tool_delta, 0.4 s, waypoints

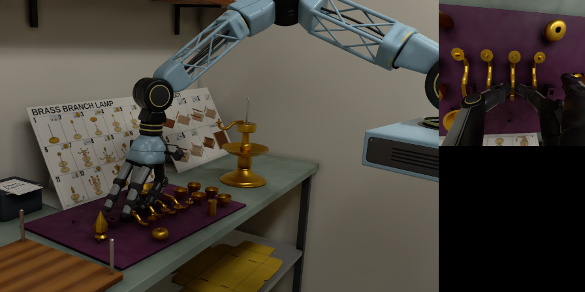R -169 422 1153, -3 100 -6, -56 -7 -83, 3, tips 0 -13 175, 30 104 172, 0 14 178, -30 106 171. Camera 476, 1 23 97, 100 -5 0

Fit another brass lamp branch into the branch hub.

R513473449500500500497t500511495i500495503m500481492r500496501
